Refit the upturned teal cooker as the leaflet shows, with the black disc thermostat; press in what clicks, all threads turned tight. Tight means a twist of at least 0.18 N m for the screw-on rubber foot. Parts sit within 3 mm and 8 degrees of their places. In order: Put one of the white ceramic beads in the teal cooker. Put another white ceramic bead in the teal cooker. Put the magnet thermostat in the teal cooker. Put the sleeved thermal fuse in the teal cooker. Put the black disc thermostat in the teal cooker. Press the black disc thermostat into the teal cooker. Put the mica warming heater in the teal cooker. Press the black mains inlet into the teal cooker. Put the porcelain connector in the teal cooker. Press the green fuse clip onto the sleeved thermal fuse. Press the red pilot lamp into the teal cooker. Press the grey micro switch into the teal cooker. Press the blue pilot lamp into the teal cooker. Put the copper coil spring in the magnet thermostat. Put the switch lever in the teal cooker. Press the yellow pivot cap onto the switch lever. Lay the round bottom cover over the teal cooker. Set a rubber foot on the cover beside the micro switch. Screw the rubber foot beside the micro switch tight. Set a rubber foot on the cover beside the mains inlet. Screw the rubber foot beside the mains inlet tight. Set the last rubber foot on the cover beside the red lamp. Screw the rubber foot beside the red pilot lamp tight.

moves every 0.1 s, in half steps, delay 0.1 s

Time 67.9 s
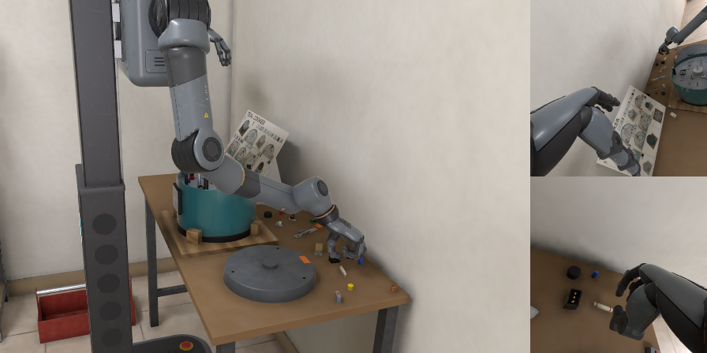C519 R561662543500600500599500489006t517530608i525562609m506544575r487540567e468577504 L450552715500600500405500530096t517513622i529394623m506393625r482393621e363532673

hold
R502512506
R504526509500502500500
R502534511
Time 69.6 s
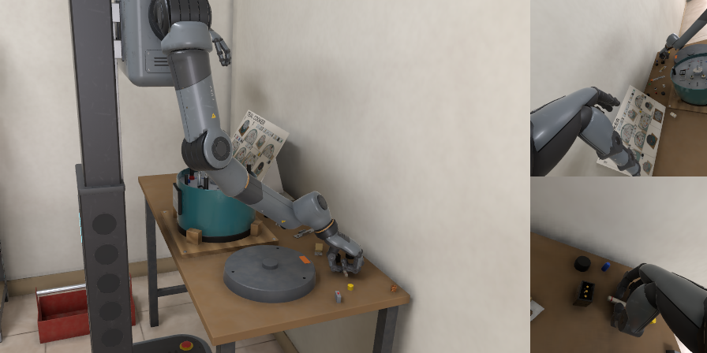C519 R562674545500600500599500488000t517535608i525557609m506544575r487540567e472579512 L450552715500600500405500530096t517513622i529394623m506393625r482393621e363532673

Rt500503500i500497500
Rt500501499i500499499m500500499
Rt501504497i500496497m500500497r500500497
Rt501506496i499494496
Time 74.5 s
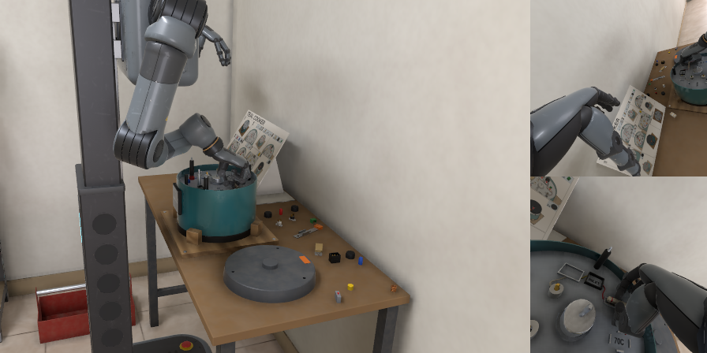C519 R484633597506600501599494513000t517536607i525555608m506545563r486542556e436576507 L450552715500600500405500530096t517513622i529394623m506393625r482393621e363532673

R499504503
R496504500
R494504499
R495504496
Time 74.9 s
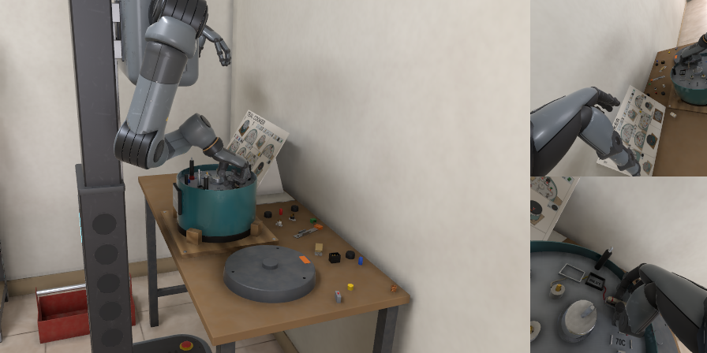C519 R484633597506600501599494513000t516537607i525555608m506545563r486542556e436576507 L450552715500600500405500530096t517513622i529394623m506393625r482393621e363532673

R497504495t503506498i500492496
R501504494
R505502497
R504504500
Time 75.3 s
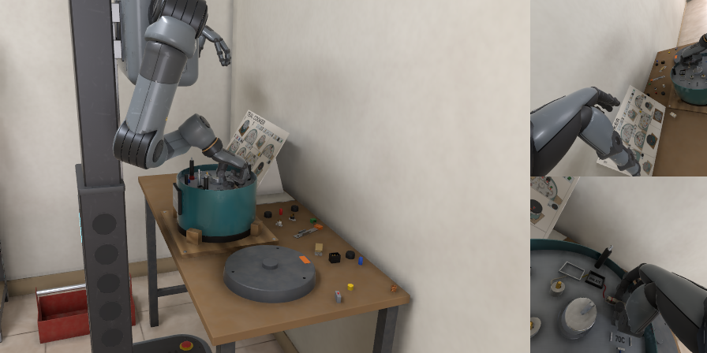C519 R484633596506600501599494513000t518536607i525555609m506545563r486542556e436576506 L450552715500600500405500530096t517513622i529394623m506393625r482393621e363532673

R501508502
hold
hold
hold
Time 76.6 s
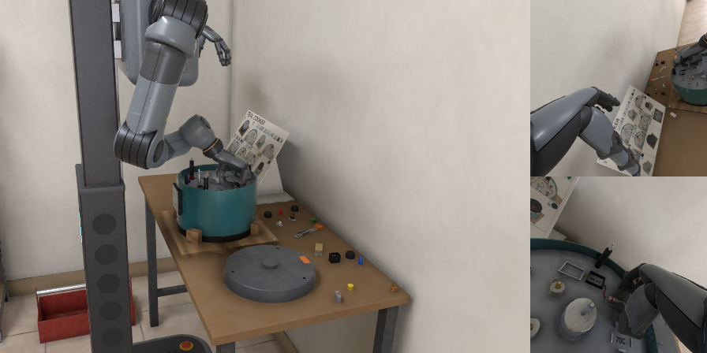C519 R484633596506600501599494513000t517535606i525558609m506545563r486542556e436576507 L450552715500600500405500530096t517513622i529394623m506393625r482393621e363532673

R500470500500500507500t500500501i500501500m500499505r500499504
R502472499498500508500m500500506r500497506
R503478501498500508500m500500506r500498508
R501488502500500507500m500500506
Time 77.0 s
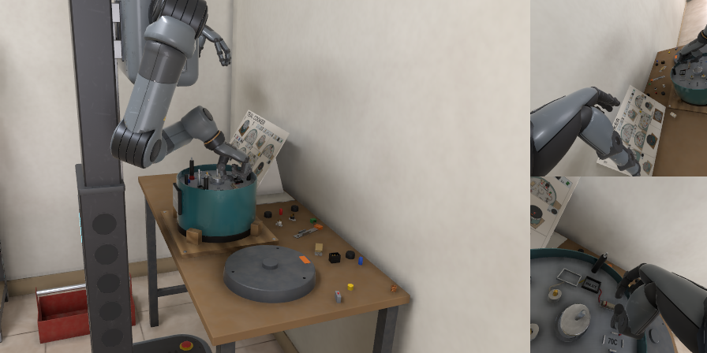C519 R484627596501600500599499513002t517533608i525559609m506545568r487540561e434575508 L450552715500600500405500530096t517513622i529394623m506393625r482393621e363532673

Rm500499505r500500504
Rm500499504
Rm500500502
Rr500500501
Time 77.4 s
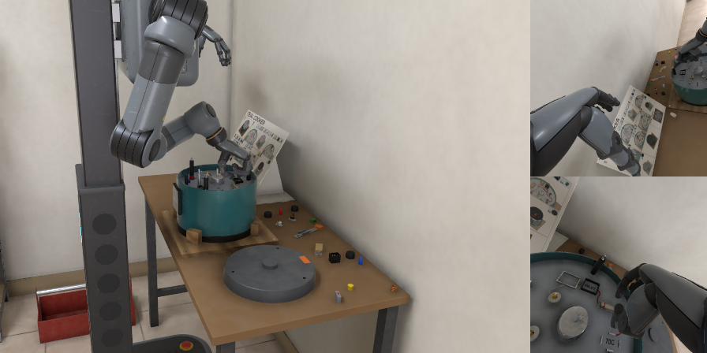C519 R484626597498600500599501513001t517534608i525559609m506543574r487540566e434575508 L450552715500600500405500530096t517513622i529394623m506393625r482393621e363532673

hold
Lr501508501
Lr503537497
Lr505562472
Lr504553453
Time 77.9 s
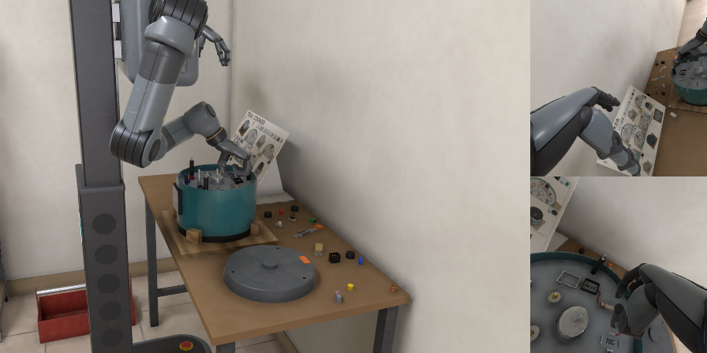C519 R484626597499600500599501513001t517534608i525559609m506544575r487540567e434575508 L450552715500600500405500530096t517513622i529394623m506393625r486435615e363532673

Lr501526453
hold
Lr500500491
Lr500499497
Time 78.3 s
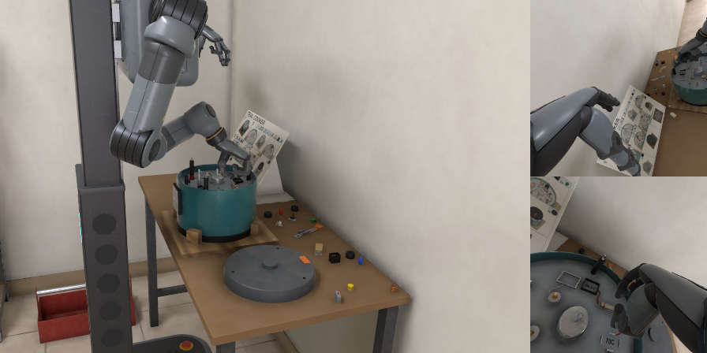C519 R484626597499600500599501513001t517534608i525559609m506544575r487540567e434575508 L450552715500600500405500530096t517513622i529394623m506393625r487460569e363532673

R509492499 L509500492t500495501i499505501m500506500
R522482500500498500500 L524500478500504500500t500489502i499511501m500511500
R545476499500496500500 L540500459500506500500t500486502i499512501m500512500
R573478498500494500500e537512509 L557504444500508500500t500489501i499512500m500512500
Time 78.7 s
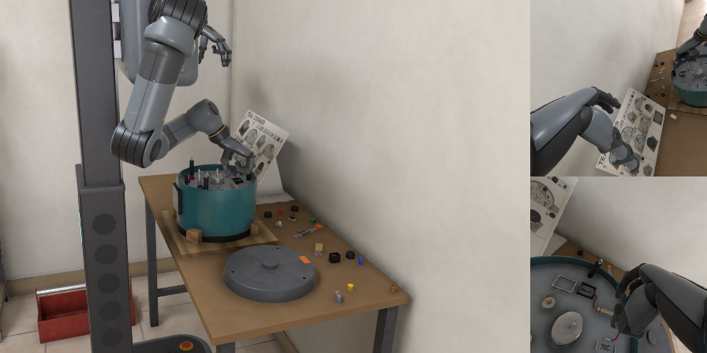C519 R487624597499600500599501514001t517534608i525559609m506544575r487540567e434576508 L454552711500600500405500532088t517506623i528403625m506401625r487459567e363532674

R590482496500492500500e549514509 L569512437500510500500i499511500m500512500
R599486491499492498500e554512506 L571522433500512500500i499511500m500512500
R597488477499492498500 L571530433500512500500t500497498i499511500m500512500
R589488461500490500500 L568538432500510500500t500492499i499512500m500512500
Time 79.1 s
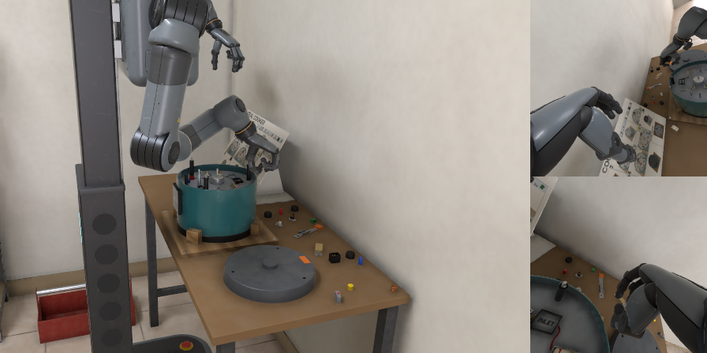C519 R507620595499600500598501519001t517534608i525559609m506544575r487540567e444578510 L468556697499600500408500539064t517497624i527417625m506417625r487459567e367531678

R575492442500490500500 L565544434501508497500t500490500i499512500m500512500
R557498423500490500500 L564546437501510497500t500488500m500511500
R537504407502490499500 L564550437499510498500t500489500i499506500m500505500e543478537
R520506399501492497500 L561554439500508500500t500489500m500504500
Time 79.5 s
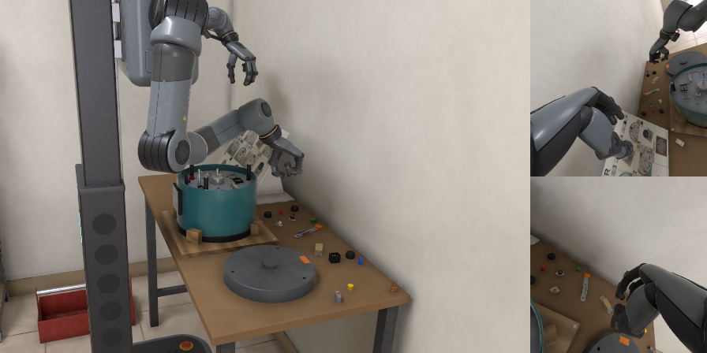C519 R522619580499600500596501528001t517534608i525559609m506544575r487540567e451577501 L483566683499600500411500547037t517485624i526431625m506431625r487459567e374528685

R507508397499492498500 L560560442502508499500m500501500
R496508398500492500500e475442414 L560562445501508497500t501489498i499507498m500507498r500500498
R491510401500494500500e472436420 L559566448499508498500t500499500i500501500m500501500r500500499e564536518
R489510409500496500500 L556568447499508498500t500496499i500501499m500502499e564560506
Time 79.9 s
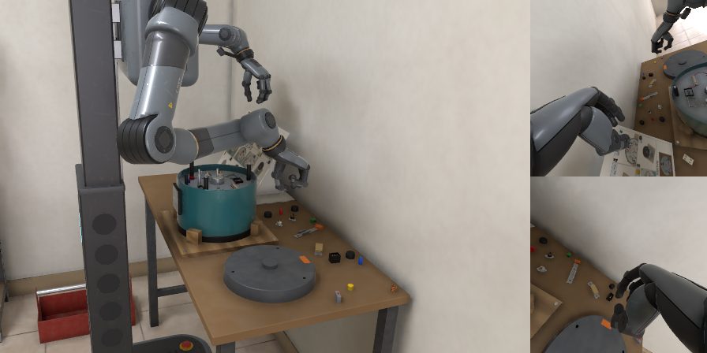C519 R523620555500600500594500534001t517534608i525559609m506544575r487540567e445563478 L498581668499600500415499553020t518473623i525436624m506436624r487459566e391528694

R491510427500496500500 L554570448501508497500t499500501i500497501m500497501e562568496
R492508448 L554572448501508497500r500500501e561572487
R495506467 L553576449499508498500e561572480
R499504487 L552578452500508500500
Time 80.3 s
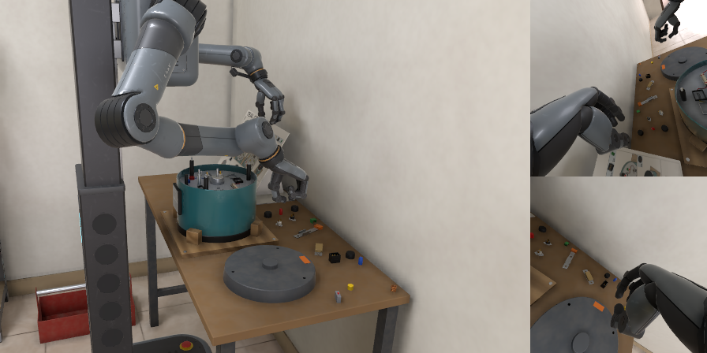C519 R521622543500600500593500536001t517534608i525559609m506544575r487540567e440553470 L509597656499600499419500558023t517473624i525433625m506434625r487459567e405543692

L550580456502508499500
L546580456501506497500
R500500500 L543584456499506498500
L542586458500506500500
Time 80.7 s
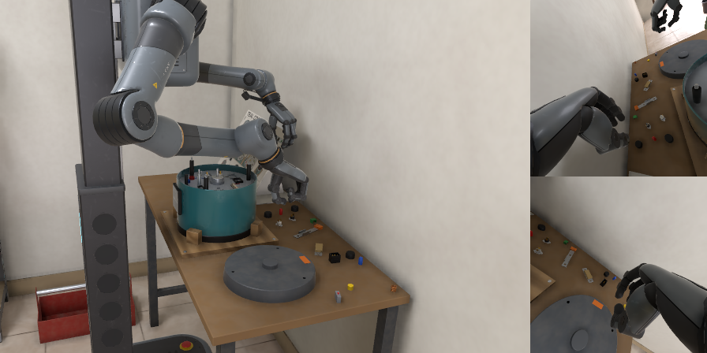C519 R521622543500600500593500536001t517534608i525559609m506544575r487540567e440553470 L519615647499600499422500563023t517473624i525433625m506433625r487459567e417555685

R500500500500498500500 L542588461502506499500
R500500500 L539588465501506497500
L535592466499506498500
L531594470
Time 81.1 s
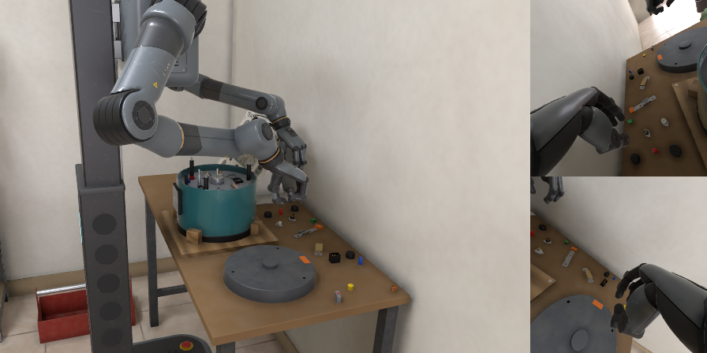C519 R521622542500600500593500537001t517534608i525559609m506544575r487540567e440553469 L528634638499600499425500566023t517473624i525433625m506433625r487459567e429563676

L525592476501502497500
L519588481502502499500
L511576491500502500500
L504556500
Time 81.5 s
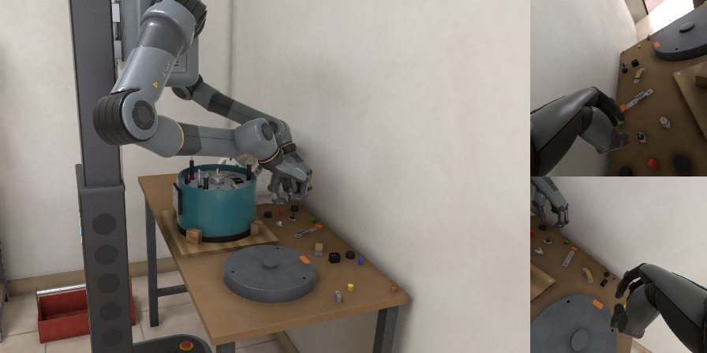C519 R521622542500600500593500537001t517534608i525559609m506544575r487540567e440553469 L532653634499600500427500568023t517473624i525433625m506433625r487459567e438567666

L500534504
L498514504
hold
hold
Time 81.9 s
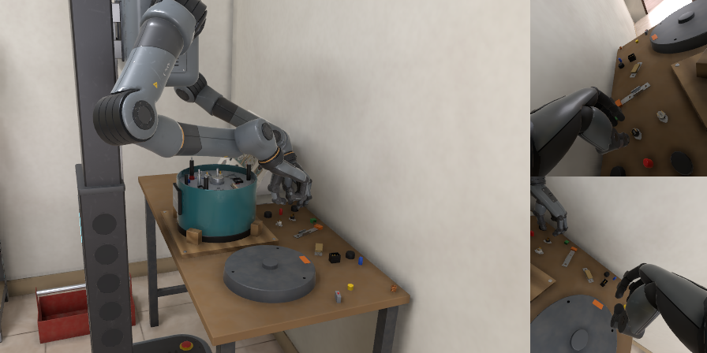C519 R521622543500600500593500537001t517534608i525559609m506544575r487540567e440553469 L532658634500600500426500568023t517473624i525433625m506433625r487459567e439567665

hold
L498512497
L494526494
L491534494
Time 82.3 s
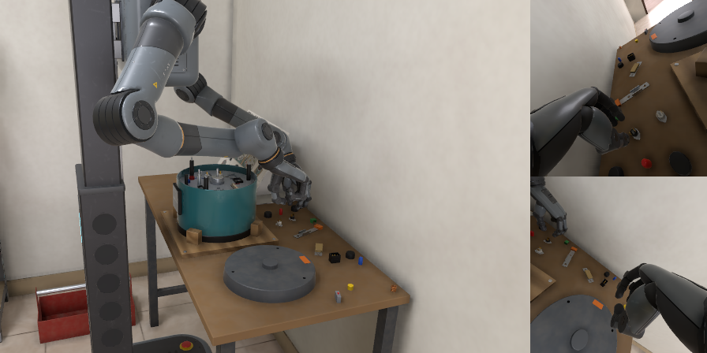C519 R521622543500600500593500537001t517534608i525559609m506544575r487540567e440553469 L532661634500600500426500568023t517473624i525433625m506433625r487459567e440568663

L493536493
L497532495
L499524498
L500516500
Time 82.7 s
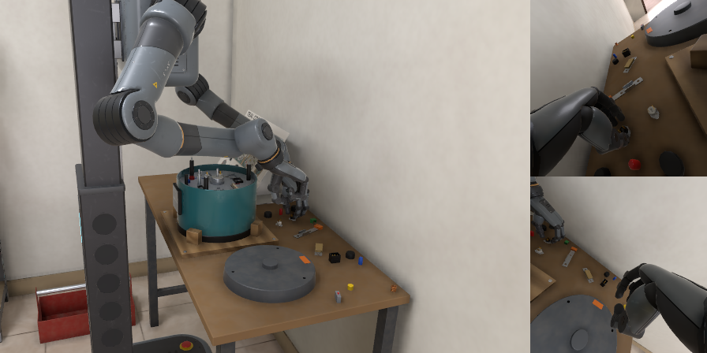C519 R521622542500600500593500537001t517534608i525559609m506544575r487540567e440553469 L530668633500600500426500568023t517473624i525433625m506433625r487459567e442569660

L500508500
L500504500
hold
hold
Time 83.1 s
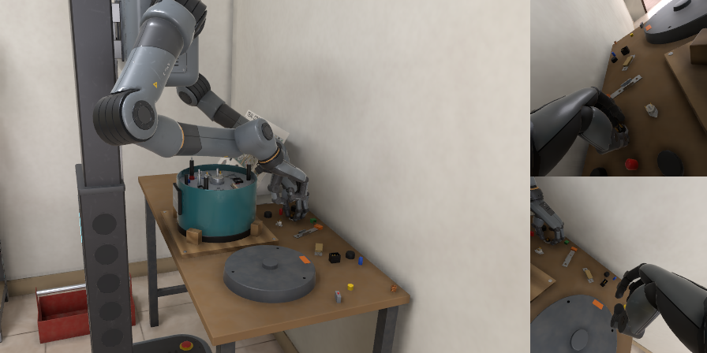C519 R521622542500600500593500537001t517534608i525559609m506544575r487540567e440553469 L531669633500600500426500568023t517473624i525433625m506433625r487459567e443569659

Lt500496500i500504500m500503500
Lt500494500i499506500m500505500
Lt500494500i499507500m500505500
Lt500495500i499507500m500505500
Lt500495500i499507500m500505500
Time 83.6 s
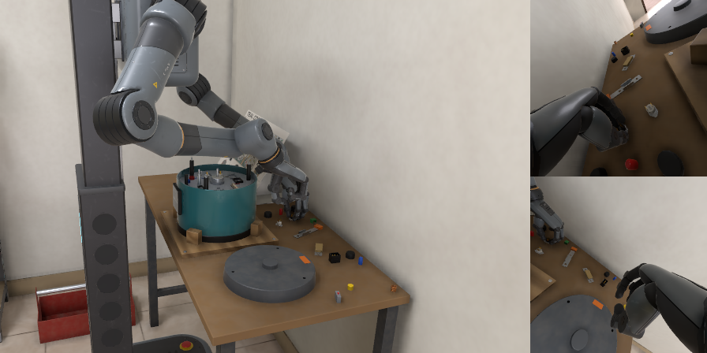C519 R521622542500600500593500537001t517534608i525559609m506544575r487540567e440553469 L531669633500600500426500568013t517468624i525439625m506438625r487459567e443569659

Lt500500499i500502499m500506500
Lm500503500
Lt501491497i499507498m500502498r500500499
Lt502484496i499509498m500503497r500500497
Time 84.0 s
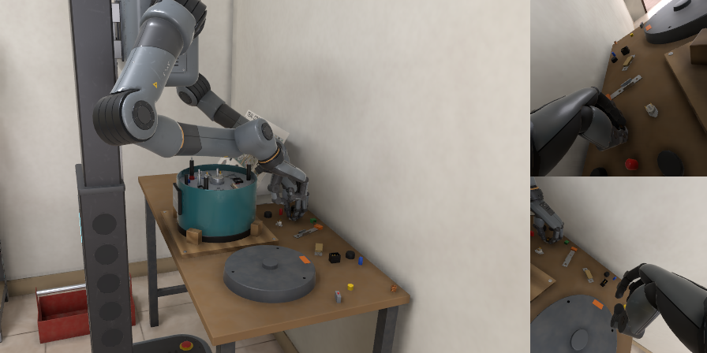C519 R521622542500600500593500537001t517534608i525559609m506544575r487540567e440553469 L531669633500600500426500568009t516468624i524442625m506443625r487459567e443569659

Lt502484496m500504498
Lm500505498r500500497
Lt501487496i499509497r500500497
Lm500506497r500500497
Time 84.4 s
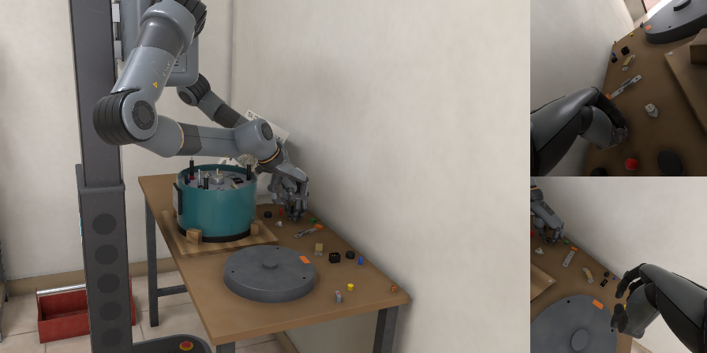C519 R521622542500600500593500537001t517534608i525559609m506544575r487540567e440553469 L531669633500600500426500568006t517465624i524443626m506442625r487459563e443569659

Lr500500497
hold
L499496498t502487496r500499497
L503482491
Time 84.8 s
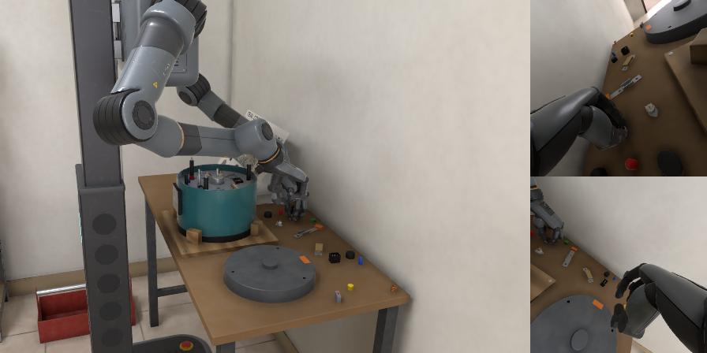C519 R521622542500600500593500537001t517534608i525559609m506544575r487540567e440553469 L531669633500600500426500568006t516465624i524443626m506442624r487459560e443569659

L506462484
L502436482501502497500r500499498
L495414484499506498500
L483408478500510500500t502486496r500499499
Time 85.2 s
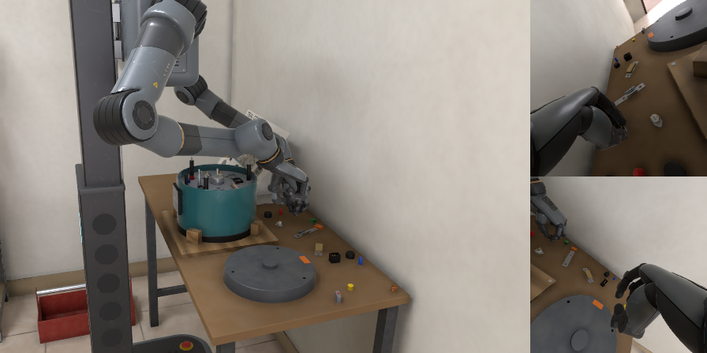C519 R521622542500600500593500537001t517534608i525559609m506544575r487540567e440553469 L531661630501600500427501568006t516465624i524443626m506442624r487458558e439569662

L472408468501514502500t502485495i499510496m500507497
L461412458498518501500t503483494i499511496m500508497
L455418453498522501500t503482494
L446426449501524502500m500508496
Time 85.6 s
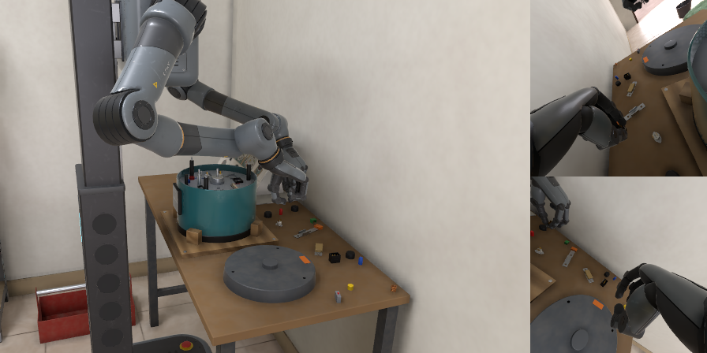C519 R521622543500600500593500537001t517534608i525559609m506544575r487540567e440553469 L524638622501600499436501576005t516465624i524444625m506442625r486457557e429565672

L440432448501524502500
L433440448498524501500
L425446446498524501500
L419456448499524503500
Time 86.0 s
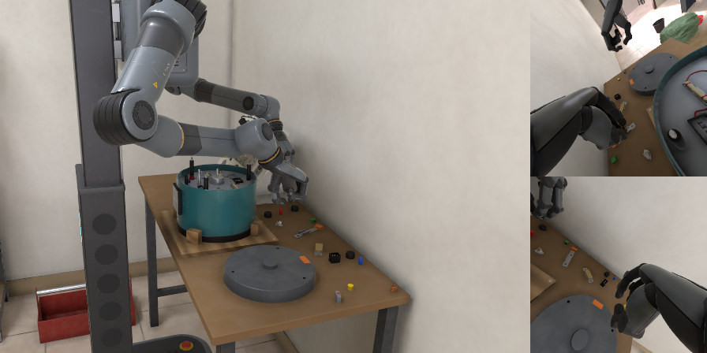C519 R521622542500600500593500537001t517534608i525559609m506544575r487540567e440553469 L511623611501600500450501587005t516465624i524444625m506442624r486457557e423563677

L414462448499522503500
L412470452498522501500
L410478453500522500500
L409488454500520500500
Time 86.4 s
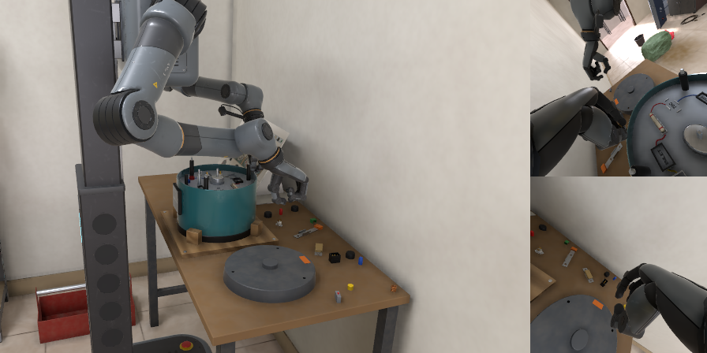C519 R521622542500600500593500537001t517534608i525559609m506544575r487540567e440553469 L492615600501600499465501594005t516465624i524444625m506442624r486457557e415561679

L410502456499520503500t502485495i499510496m500507497
L427528464499516503500t502487496i499509497m500506498
L448552474500512500500i499508497
L472554487
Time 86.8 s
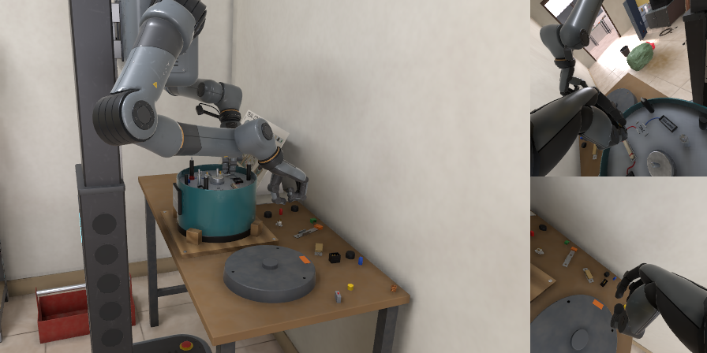C519 R521622542500600500593500537001t517534608i525559609m506544575r487540567e440553469 L474618592500600499478501598006t516465624i524443625m506442625r486457557e408561678

L491542497m500506497
L498524501
hold
hold
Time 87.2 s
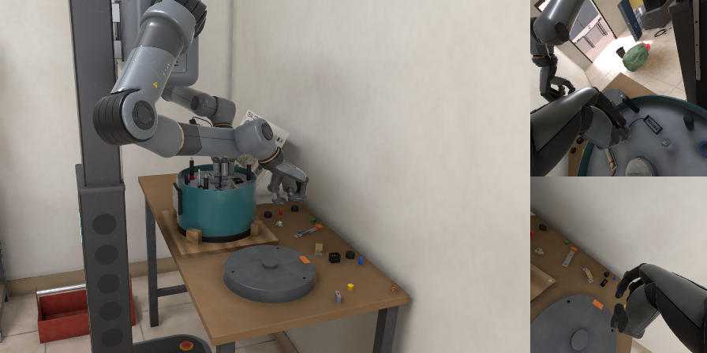C519 R521622543500600500593500537001t517534608i525559609m506544575r487540567e440553469 L471626591501600499480501598006t517465624i524443625m506442625r486457557e407562676

hold
L502504499496502500500
L502506499491502501500
L501506502
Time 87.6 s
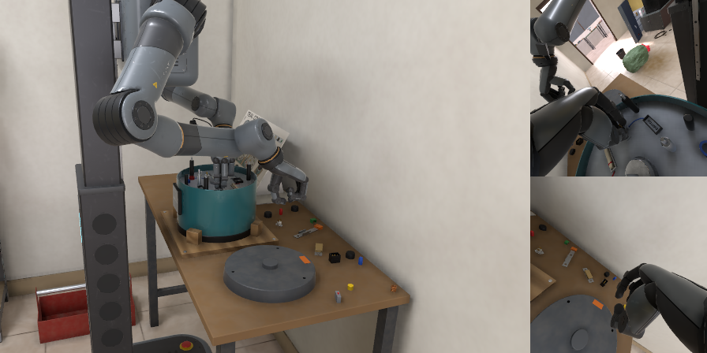C519 R521622542500600500593500537001t517534608i525559609m506544575r487540567e440553469 L471627590500600496480504598006t517465624i524443625m506442625r486457557e407562677

L500506500497500499500
L501506497
L501506497
hold
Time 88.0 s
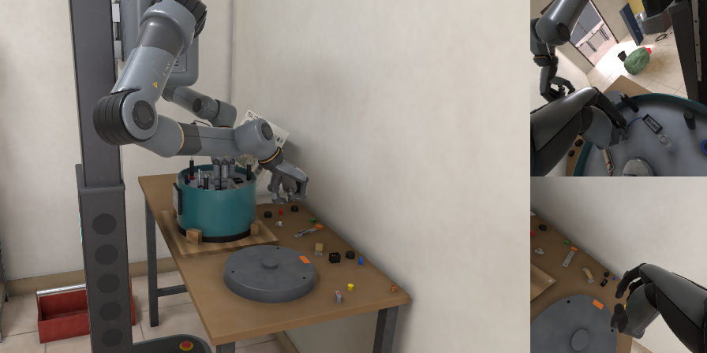C519 R521622543500600500593500537001t517534608i525559609m506544575r487540567e440553469 L472628590501600495480505598006t517465624i524444625m506442625r486457557e407562677

L503502501t502485495i499509497m500506497
L502502503t502484495i499510497m500507497
L500502504t502482494i499511496m500508496
L497502502
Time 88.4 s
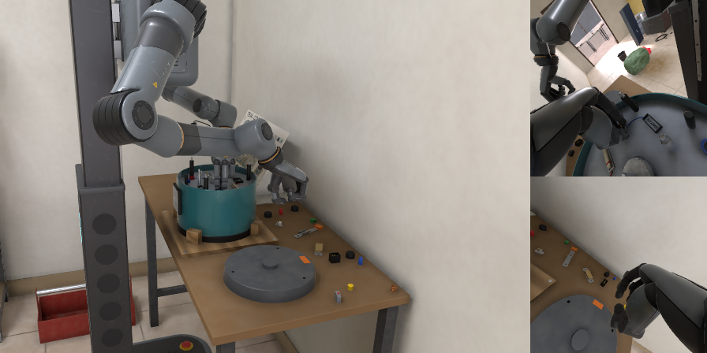C519 R521622542500600500593500537001t517534608i525559609m506544575r487540567e440553469 L472628590500600495480505598005t517465624i524443626m506442625r486457557e408562677

L496502500
L497502499
L498502497
L501502497
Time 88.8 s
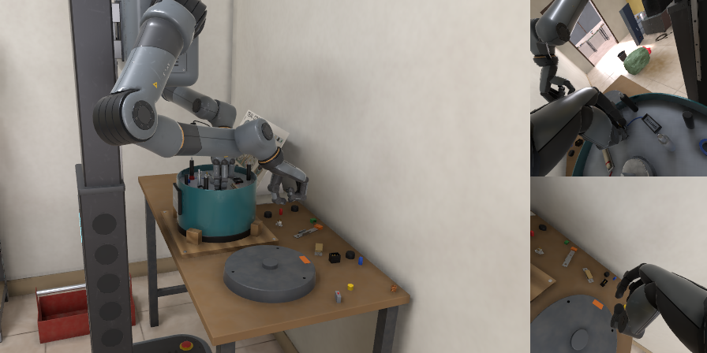C519 R521622543500600500593500537001t517534608i525559609m506544575r487540567e440553469 L471628590501600495480505598005t516465624i524444625m506442624r486457557e407562677

L502504496
L502506499
hold
L500508500
hold
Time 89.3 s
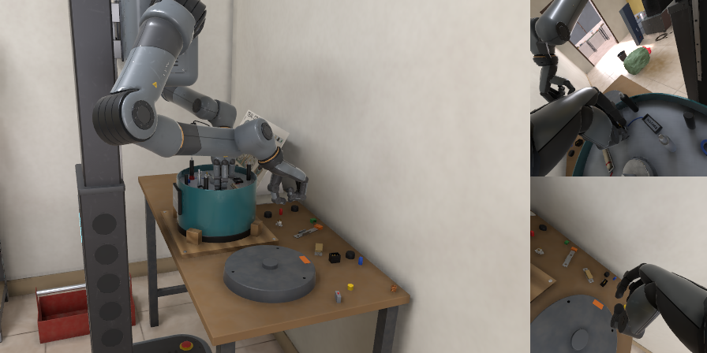C519 R521622543500600500593500537001t517534608i525559609m506544575r487540567e440553469 L472628590501600495480505598005t517465624i524444625m506442624r486457557e408562677

hold
L500504500
L500500500t501487496i499508497m500506497e495502496
Lt500495499i500503499m500502499
Lt500501500i500499500m500499500
Lt500501500i500499500m500499500
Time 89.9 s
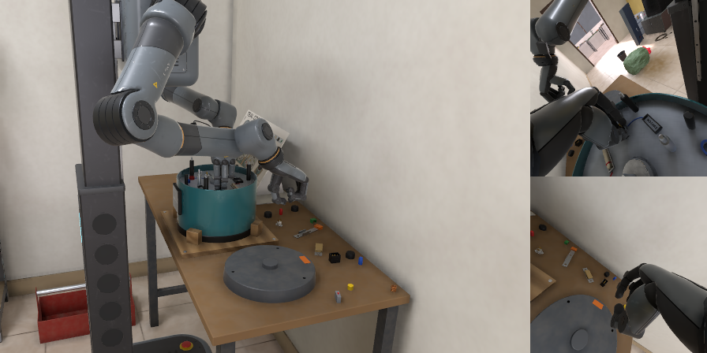C519 R521622542500600500593500537001t517534608i525559609m506544575r487540567e440553469 L472628590500600495480505598007t516466624i524443626m506442625r486457557e407562677

Lt500502500i500499500m500498500
Lt500502500i500498500m500498500
Lt500505500i501493500m500494500r500501502
Lt501506500i501493499r500501505
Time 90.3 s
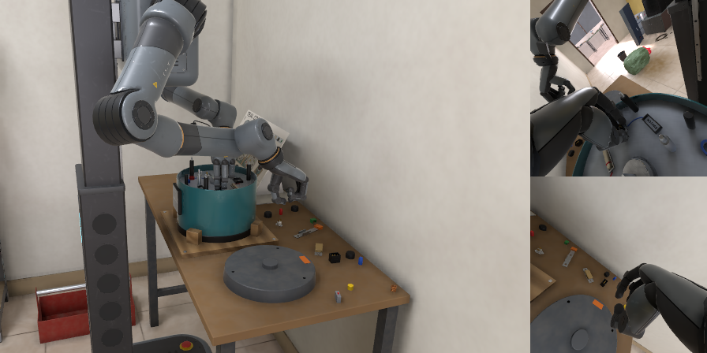C519 R521622542500600500593500537001t517534608i525559609m506544575r487540567e440553469 L472628590500600495480505598012t516468624i525441626m506439625r486457557e407562677

Lt501504499m500497500r500502506
Lt500500499i500499500m500501500r500502506
L500496500t500498500m500501500r500501505
L500480500i500501500
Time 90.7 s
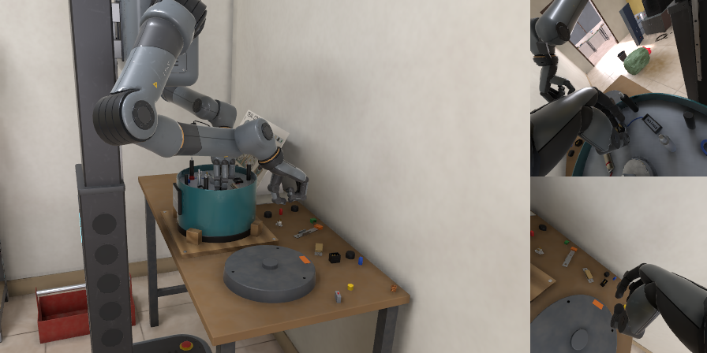C519 R521622542500600500593500537001t517534608i525559609m506544575r487540567e440553469 L472628590500600495480505598020t517472623i525435625m506435625r487460564e407562677

L502462496r500500502
L505460482494500499500
L509470473491500497500
L507484478
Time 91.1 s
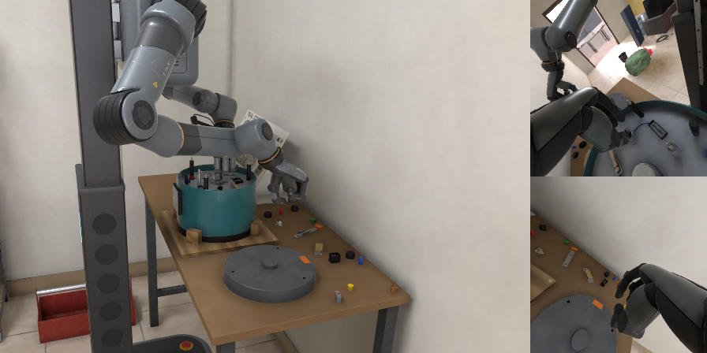C519 R521622543500600500593500537001t517534608i525559609m506544575r487540567e440553469 L472621588501600492480508598018t517471624i525436625m506436625r487460566e408562677

hold
hold
L498500501
hold
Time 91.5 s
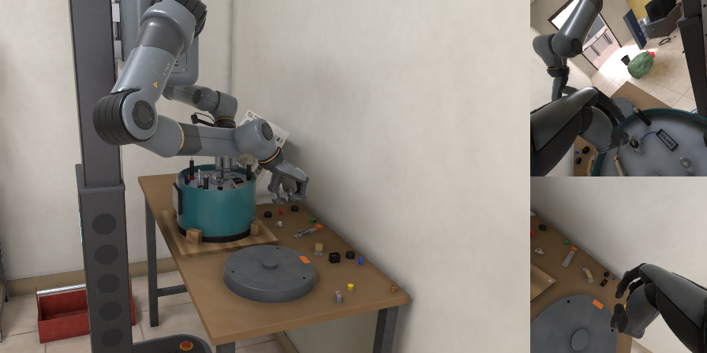C519 R521622542500600500593500537001t517534608i525559609m506544575r487540567e440553469 L473619586502600491480510598018t517471624i525436625m506436625r487460566e408562676

hold
L504532500499500498500
L509560499
L507544500
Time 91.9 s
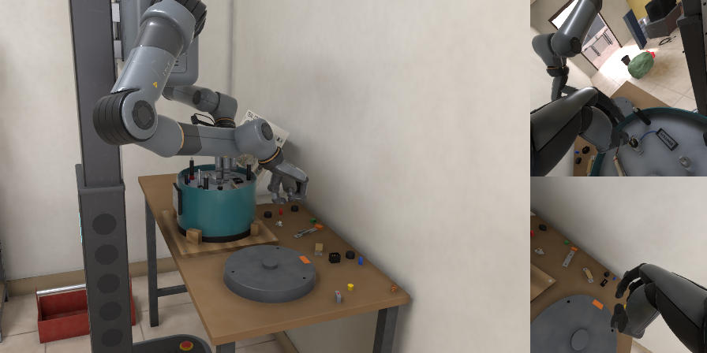C519 R521622542500600500593500537001t517534608i525559609m506544575r487540567e440553470 L474623585503599490481510598018t517471624i525436625m506436625r487460566e408563675

hold
L498516501
L496502500t498501501
L495498508502502503500t499502501
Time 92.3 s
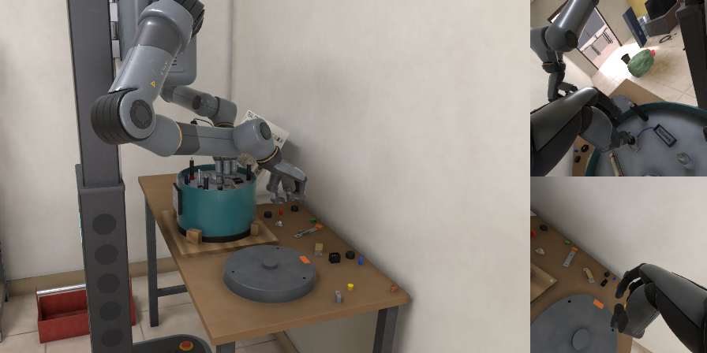C519 R520622543500600500593500537001t517534608i525559609m506544575r487540567e440553470 L473624586503600491480509598017t517469623i525436625m506436625r487460566e408563676

L494500516508500502500t499502501
L493504519510500501500
L494510516508500502500t500501500
L498516511
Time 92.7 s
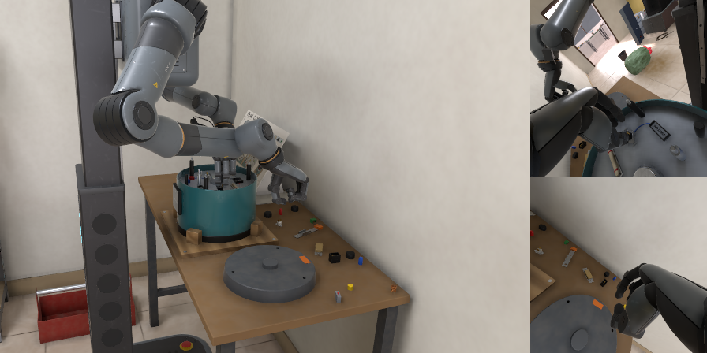C519 R521622543500600500593500537001t517534608i525559609m506544575r487540567e440553469 L472624589502600497481503598019t516471624i525436625m506436625r487460566e408563676

L499520503
L500518500t501500500
L500510500
hold
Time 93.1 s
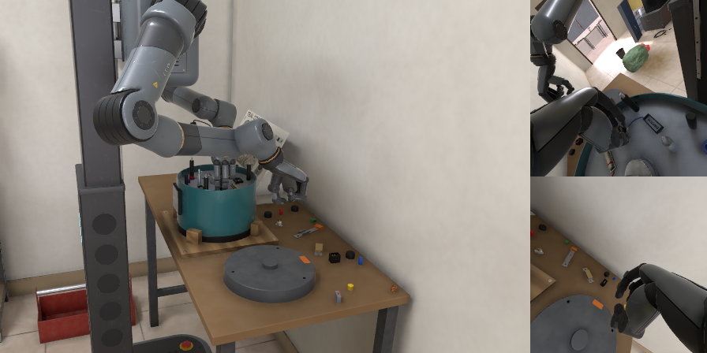C519 R521622542500600500593500537001t517534608i525559609m506544575r487540567e440553469 L472628590501600498480502598019t517471624i525436625m506436625r487460566e408563676

L500502500
L500502500t500496500i500504500m500503500
Lt500494500i499506500m500505500
Lt500494500i499506500
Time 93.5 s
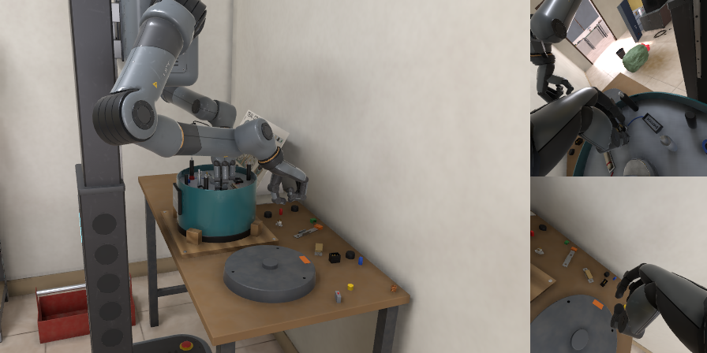C519 R521622542500600500593500537001t517534608i525559609m506544575r487540567e440553469 L472628590501600498480502598015t517470624i525438625m506438625r487460566e408563676

Lt500499500i499506500m500505500
Li500502499m500505500
Lt500500499i500501499m500502500
Lt501489497i500505498m500501498
